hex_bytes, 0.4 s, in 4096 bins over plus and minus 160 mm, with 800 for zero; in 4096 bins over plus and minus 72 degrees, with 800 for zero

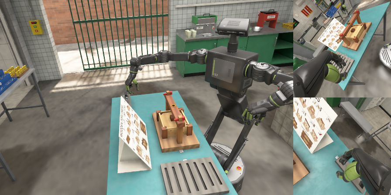R -133 696 1333, 31 95 0, -84 27 -46, 29, tips 15 25 125, 23 69 125, 6 69 125, -10 40 66, -21 39 60. L 472 593 753, -1 100 0, 92 0 -39, 19, tips 15 -30 125, 24 -64 126, 6 -64 125, -10 -41 66, -22 -39 59. Base. Camera 903, -3 49 87, 100 6 0

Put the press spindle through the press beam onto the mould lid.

2E69217EE8337D699AB108008008008007FD80C800800800800800800800800800800800800800800800CC8800800800800800800800800800800800800800800800800800800
